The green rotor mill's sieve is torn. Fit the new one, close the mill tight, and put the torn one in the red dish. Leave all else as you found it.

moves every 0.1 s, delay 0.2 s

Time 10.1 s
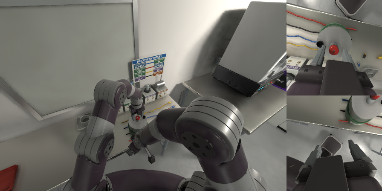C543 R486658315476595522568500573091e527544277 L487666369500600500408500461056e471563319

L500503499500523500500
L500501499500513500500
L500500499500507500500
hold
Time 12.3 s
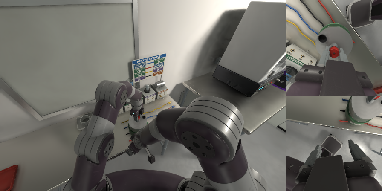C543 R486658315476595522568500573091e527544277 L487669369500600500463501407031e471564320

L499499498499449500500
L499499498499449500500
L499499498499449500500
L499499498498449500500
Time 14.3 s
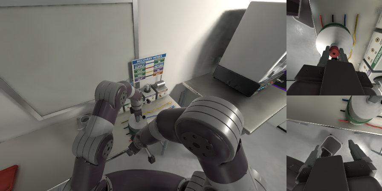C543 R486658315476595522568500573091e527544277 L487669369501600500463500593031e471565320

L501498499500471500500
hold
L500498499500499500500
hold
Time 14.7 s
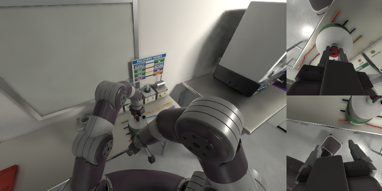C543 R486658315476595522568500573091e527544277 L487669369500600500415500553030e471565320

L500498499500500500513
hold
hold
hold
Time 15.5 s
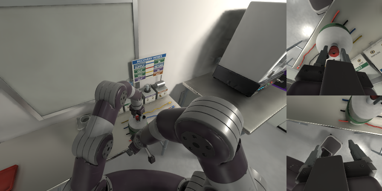C543 R486658315476595522568500573091e527544277 L487668369500600500418500558043e471565320

L500499499500554499500
L501499499500554499500
L500499499501555500500
L500499499501555500500
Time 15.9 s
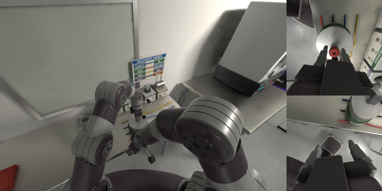C543 R486658315476595522568500573091e527544277 L487668369500600500483500599043e471565320

L500499499500554499500
L500500499500554499500
L500500499500555500500
L500499499500555500500
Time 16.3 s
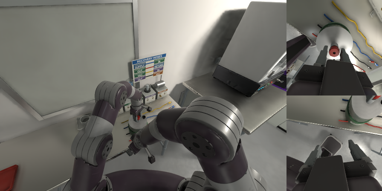C543 R486658315476595522568500573091e527544277 L487668369500600500562500579043e471565320

L500499499500554500500
L500499499501554500500
L500499499501554499500
L500499499500555500500
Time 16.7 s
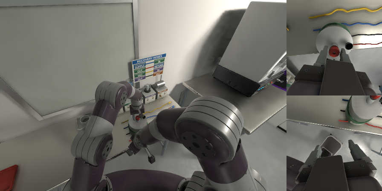C543 R486658315476595522568500573091e527544277 L487669369500600500600500507043e471565320

L500500499500555500500
L500500499500554500500
Re500500499 L500499499501554500500e501497502
L500499499501555499500
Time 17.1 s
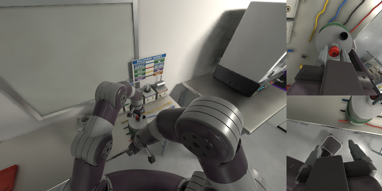C543 R486658315476595522568500573091e527544277 L487669369500600500572500431043e471565320

L500499498500554499500
L500499499501554500500
L500499499501554500500
L500499499500554500500
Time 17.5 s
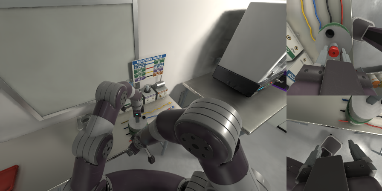C543 R486659315476595522568500573091e527545277 L487670369500600500497500400043e471565320

L500499499501555500500
L500499499501555499500
L500499499500555499500
L500499499500554500500
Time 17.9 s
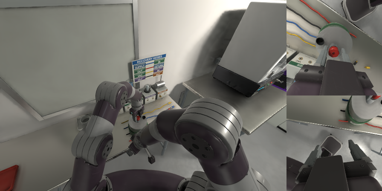C543 R486659315476595522568500573091e527545277 L487670369500600500424500435043e472565320

L500500499501550500500
L501499499501532500500
L500499499
hold
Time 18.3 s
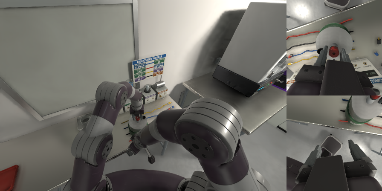C543 R486659315476595522568500573091e527545277 L487670369500600500400500505043e472566320

L500500499500500499460
L500499499500500499460
L500499499500499500460
hold
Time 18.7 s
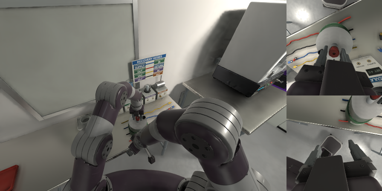C543 R486659315476595522568500573091e527545277 L487670369500600500400500510043e471566320

hold
L500499499500500500490
L500499499500497500490
L500499499500477500490
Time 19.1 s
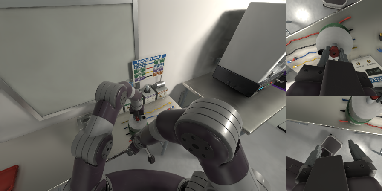C543 R486659315476595522568500573091e527545277 L487670369500600500400500509032e471566320

L500499499500456500500
L500499499499447501500
L500499499499446501500
L500499499499446501500
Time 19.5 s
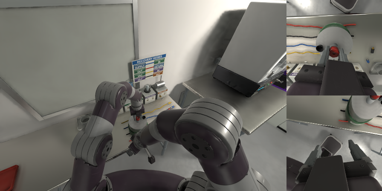C543 R486659315476595522568500573091e527545277 L487670369500600500406501465032e471565320

L500499499499445501500
L500499498499445501500
L500499498499446501500
L499499498499445501500
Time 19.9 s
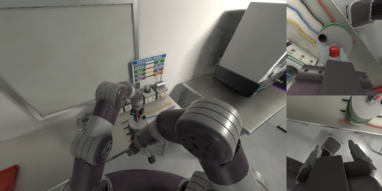C543 R486659315476595522568500573091e527545277 L487670370500600501463501407032e471566320

L499498498499445500500
L500498498499446500500
L500498498498446500500
L500498498498445500500
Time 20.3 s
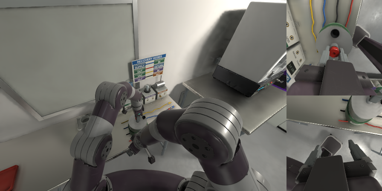C543 R486659315476595522568500573091e527545277 L487670369500600501544501410032e471565319

L500498498499445500500
L500498498499445500500
L500498498499445500500
L500498498499446500500
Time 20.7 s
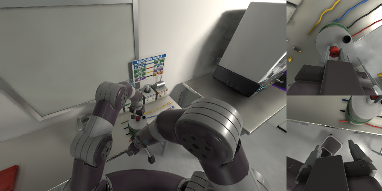C543 R486659315476595522568500573091e527545277 L487670369499600501596501472032e472566320

L500498498499445500500
L500498498499445500500
L500498498500446500500
L500498498500446500500
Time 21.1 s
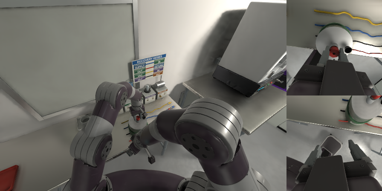C543 R486659315476595522568500573091e527545277 L487670369500600500585500552032e472566320

L500498498499445500500
L500498498499446500500
L500498498499445500500
L500498498499445501500
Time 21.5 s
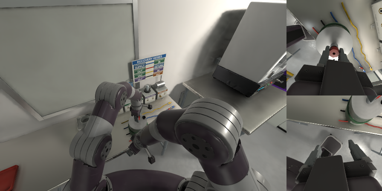C543 R486659315476595522568500573091e527545277 L487669369500600500519500598032e471566320

L500498498499446500500
L500498498499446500500
L500497498499449500500
L500497498499468500500
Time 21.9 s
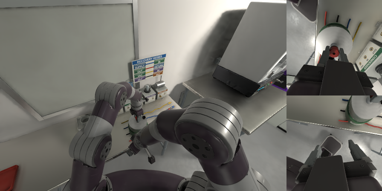C543 R486659315476595522568500573091e527545277 L487669369500600501440499580032e471566319

L500498498499489500500
hold
hold
L500498499499500500511
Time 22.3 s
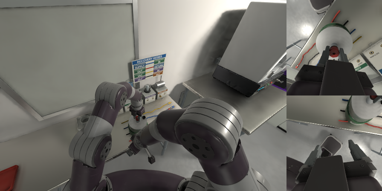C543 R486659315476595522568500573091e527545277 L487669369500600501414500552032e471566319

hold
hold
hold
L500499499500512500500
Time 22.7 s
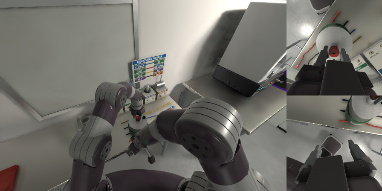C543 R486659315476595522568500573091e527545277 L487669369500600500414500552043e471566320

L500499499500535499500
L501499499500550499500
L500499499501554500500
L500499499501555500500
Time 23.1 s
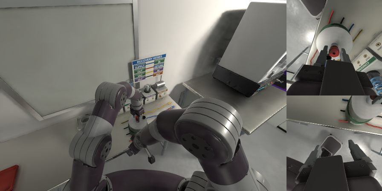C543 R486659315476595522568500573091e527545277 L487669369500600499437501577043e471566320

L500499499500555499500
L500499499500555499500
L500500499501554500500
L500499499501554500500
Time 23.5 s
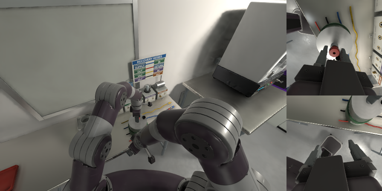C543 R486659315476595522568500573091e527545277 L487669369500600500515500599043e471566320

L500499498500554500500
L500499498500555500500
L500499499500555499500
L500499499500554499500
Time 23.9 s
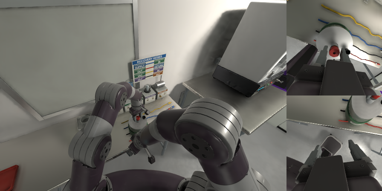C543 R486659315476595522568500573091e527545277 L487669369500600500583500556043e471566319

L500500499500555500500
L500500499500555500500
L500499499501555500500
L500499499501554500500
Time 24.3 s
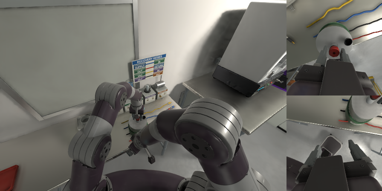C543 R486659315476595522568500573091e527545277 L487669369500600500597500476043e471566320

L500499499500554500500
L500499499500555500500
L500499499501554499500
L501499499501554499500
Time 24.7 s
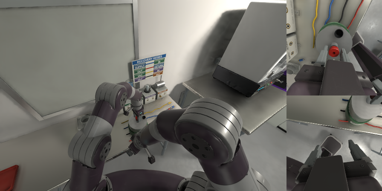C543 R486659315476595522568500573091e527545277 L487669369500600500547500412043e471566320

L500499499501554500500
L500499499500555500500
L500500499500555500500
L500500499501554500500
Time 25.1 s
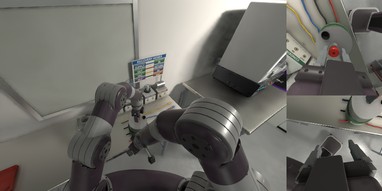C543 R486659315476595522568500573091e527545277 L487669369500600500467500406043e471566319

L500499499501554499500
L500499499500555499500
L500499499501555500500
L500499499501542500500
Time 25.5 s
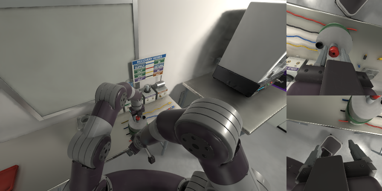C543 R486659315476595522568500573091e527545277 L487669369500600500408500462043e471566319

L500499499500520500500
hold
hold
L500499499500499500460
